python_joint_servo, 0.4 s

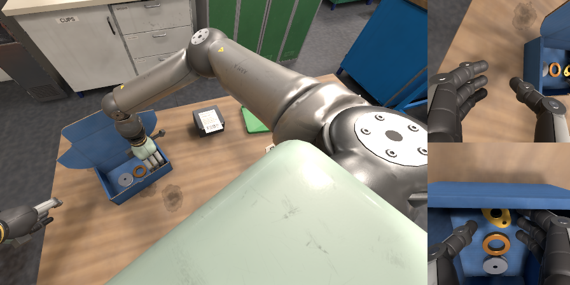R joints 84 12 -115 78 -64 1 -29, 537 -62 36, -3 0 -100, -100 -10 2, 56, tips 0 -40 145, 23 33 147, 0 34 146, -23 32 147. L joints 98 68 -123 123 -35 -19 -137, 514 254 144, 44 -27 -86, -5 -96 28, 31, tips 0 25 145, 23 -23 147, 0 -24 147, -23 -24 146. Torso joints 806. Base. Head -39 57. Camera 109 -41 719, 42 -34 -84, -63 -78 0
right.servo_j([1.472, 0.217, -2.001, 1.361, -1.113, 0.018, -0.504])
right.gripper.move(0.056)
right.move_thumb(0.000, -0.040, 0.145)
right.move_index(0.023, 0.033, 0.147)
right.move_middle(0.000, 0.034, 0.146)
right.move_ring(-0.023, 0.032, 0.147)
left.servo_j([1.716, 1.194, -2.153, 2.141, -0.616, -0.340, -2.384])
left.gripper.move(0.031)
left.move_thumb(0.000, 0.025, 0.145)
left.move_index(0.023, -0.023, 0.147)
left.move_middle(0.000, -0.024, 0.147)
left.move_ring(-0.023, -0.024, 0.146)
torso.move(0.806)
base.move(0.000, 0.000, 0.000)
head.move(-0.680, 1.003)

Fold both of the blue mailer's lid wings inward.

right.servo_j([1.594, 0.342, -1.909, 1.546, -1.204, 0.057, -0.436])
right.gripper.move(0.044)
right.move_thumb(0.000, -0.032, 0.145)
right.move_index(0.023, 0.027, 0.147)
right.move_middle(0.000, 0.028, 0.147)
right.move_ring(-0.023, 0.027, 0.147)
left.servo_j([1.691, 1.137, -2.061, 1.950, -0.677, 0.015, -1.972])
left.move_thumb(0.000, 0.025, 0.144)
left.move_middle(0.000, -0.024, 0.146)
head.move(-0.677, 1.002)
